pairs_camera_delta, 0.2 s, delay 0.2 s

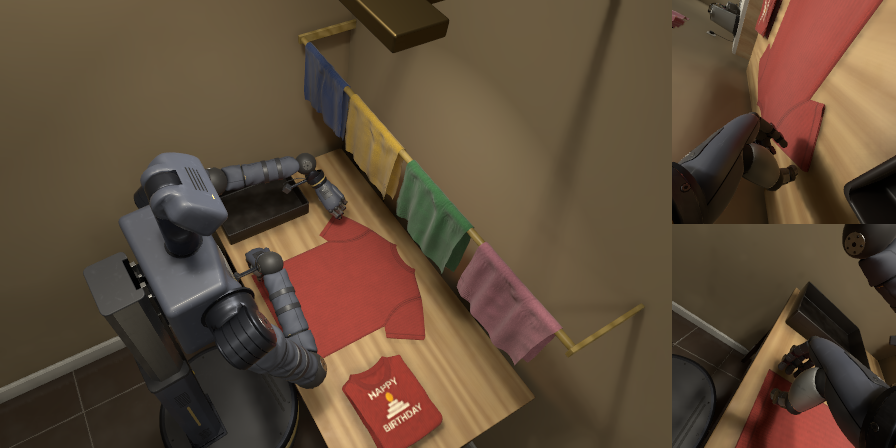R -258 160 1612, -4 59 80, -48 -72 50, 31, tips 15 24 124, 21 70 125, 4 70 125, -12 70 122, -28 72 109. L 1 -43 1773, 33 38 86, -49 -71 51, 18, tips 15 -24 124, 15 -70 126, 6 -43 75, -10 -40 66, -21 -39 60. Base. Camera 2248, 4 -59 -81

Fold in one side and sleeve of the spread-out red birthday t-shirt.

R: position x=+1 y=+11 z=+11 grip=+1 thumb thumb_x=+0 thumb_y=-1 thumb_z=+0 index index_x=+0 index_y=+1 index_z=+0 middle middle_x=+0 middle_y=+0 middle_z=+0 ring ring_x=+0 ring_y=+1 ring_z=+0 little little_x=+0 little_y=+0 little_z=+0 | L: position x=+3 y=+9 z=+11 rotation rx=+0.7 ry=+0.2 rz=-0.1 grip=+1 thumb thumb_x=+0 thumb_y=+0 thumb_z=+0 index index_x=-1 index_y=+0 index_z=+0 middle middle_x=+0 middle_y=+0 middle_z=+0 ring ring_x=+0 ring_y=+0 ring_z=+0 little little_x=+0 little_y=+0 little_z=+0 | base forward=+0 left=+0 turn_left=+0.0
